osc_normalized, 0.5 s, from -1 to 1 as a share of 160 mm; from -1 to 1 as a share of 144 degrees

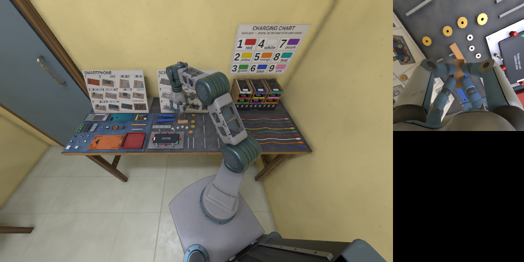R 629 -60 118, 1 0 -100, 12 99 0, 21, tips 0 -20 157, 21 0 158, 0 20 158, -21 0 158. Base. Head -27 52. Camera 7 130 717, 55 -28 -79, -45 -89 0

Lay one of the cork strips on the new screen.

[-0.611, 0.507, -0.050, -0.001, 0.001, -0.328, 0.92, 0.000, 0.000, 0.000, 0.000, 0.000, 0.000, 0.000, 0.000, 0.000, 0.000, 0.000, 0.000, 0.000, 0.000, 0.000, 0.000, 0.000]
